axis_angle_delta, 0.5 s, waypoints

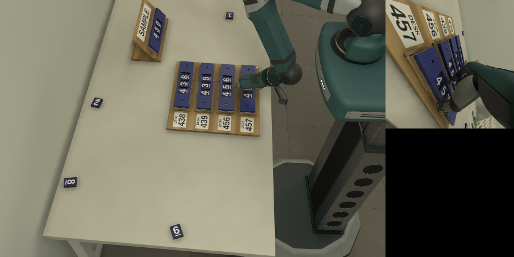R 299 -193 821, -1 -53 -84, 100 -2 0, 35, tips 16 12 124, 15 78 126, 6 45 63. Base. Camera 473 837 1989, 2 -58 -81, -100 -3 0

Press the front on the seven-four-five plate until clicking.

position: -0.2 -1.8 3.7; rotation: 0.43 -0.42 -0.80 15.6; gripper: 4.4; thumb: -0.1 -0.5 0.0; index: 0.0 0.9 0.0; middle: 0.0 0.0 0.6
base: 0.0 0.0 0.0
